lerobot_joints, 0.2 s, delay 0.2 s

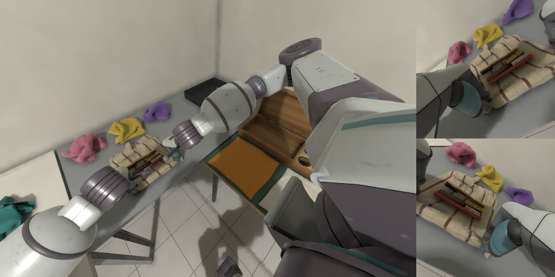R joints 114 62 -118 132 32 -64 89, 571 -216 835, -4 0 -100, 100 0 -4, 0, tips 19 47 154, 26 61 154, 6 62 155. L joints 73 34 -71 126 22 -97 76, 572 2 836, -4 0 -100, -100 0 4, 0, tips 20 -48 154, 32 -63 155, 5 -61 155. Torso joints 452. Base. Head -45 48. Camera 186 -56 1407, 47 -47 -74, -71 -71 0
{"right_j1.pos": 114.4, "right_j2.pos": 62.1, "right_j3.pos": -117.8, "right_j4.pos": 131.9, "right_j5.pos": 31.8, "right_j6.pos": -64.2, "right_j7.pos": 89.2, "right_grip.pos": 0, "right_thumb_x.pos": 19.5, "right_thumb_y.pos": 46.9, "right_thumb_z.pos": 154.1, "right_index_x.pos": 26.0, "right_index_y.pos": 61.1, "right_index_z.pos": 154.0, "right_middle_x.pos": 5.6, "right_middle_y.pos": 61.5, "right_middle_z.pos": 154.7, "left_j1.pos": 72.8, "left_j2.pos": 33.7, "left_j3.pos": -71.4, "left_j4.pos": 126.3, "left_j5.pos": 22.3, "left_j6.pos": -97.3, "left_j7.pos": 76.2, "left_grip.pos": 0, "left_thumb_x.pos": 20.2, "left_thumb_y.pos": -48.1, "left_thumb_z.pos": 154.0, "left_index_x.pos": 32.2, "left_index_y.pos": -62.8, "left_index_z.pos": 155.1, "left_middle_x.pos": 5.1, "left_middle_y.pos": -60.6, "left_middle_z.pos": 154.7, "t1.pos": 452.4, "forward.pos": 0.0, "left.pos": 0.0, "turn_left.pos": 0.0, "pan.pos": -44.9, "tilt.pos": 48.1}

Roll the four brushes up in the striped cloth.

{"right_j1.pos": 112.5, "right_j2.pos": 63.3, "right_j3.pos": -117.9, "right_j4.pos": 134.2, "right_j5.pos": 26.0, "right_j6.pos": -65.5, "right_j7.pos": 91.8, "right_grip.pos": 0, "right_thumb_x.pos": 24.1, "right_thumb_y.pos": 75.2, "right_thumb_z.pos": 143.0, "right_index_x.pos": 28.2, "right_index_y.pos": 44.8, "right_index_z.pos": 148.0, "right_middle_x.pos": 6.5, "right_middle_y.pos": 53.9, "right_middle_z.pos": 150.7, "left_j1.pos": 71.6, "left_j2.pos": 34.2, "left_j3.pos": -72.6, "left_j4.pos": 128.5, "left_j5.pos": 18.3, "left_j6.pos": -97.4, "left_j7.pos": 77.5, "left_grip.pos": 0, "left_thumb_x.pos": 24.0, "left_thumb_y.pos": -75.5, "left_thumb_z.pos": 143.5, "left_index_x.pos": 28.9, "left_index_y.pos": -46.1, "left_index_z.pos": 147.9, "left_middle_x.pos": 6.4, "left_middle_y.pos": -52.1, "left_middle_z.pos": 150.3, "t1.pos": 452.4, "forward.pos": -0.1, "left.pos": 0.0, "turn_left.pos": 0.0, "pan.pos": -44.9, "tilt.pos": 48.1}
